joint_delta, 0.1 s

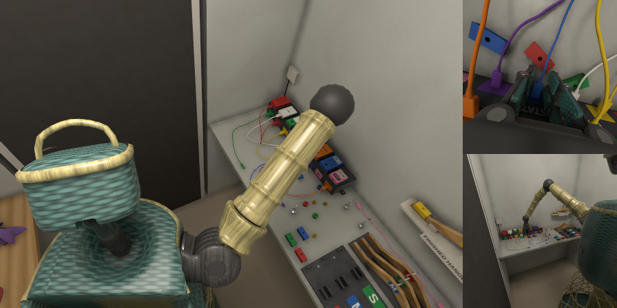R joints 135 35 -14 94 -24 -34 49, 681 -626 41, 0 -1 -100, 90 44 0, 26. Torso joints 668. Base. Camera -157 -211 1180, 58 -6 -81, -2 -100 6

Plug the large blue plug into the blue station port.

R505505501493502487493508 B500500500
